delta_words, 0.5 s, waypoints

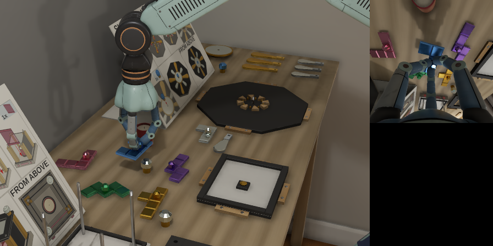R -100 592 1004, -1 100 1, 77 1 -63, 8, tips 0 -8 145, 13 4 146, -13 7 146. Base. Camera 671, 0 48 88, 100 -1 0

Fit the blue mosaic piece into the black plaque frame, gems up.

R right 89 up 17 near 50 cw 33 close 8t500506497i484498492m516494491
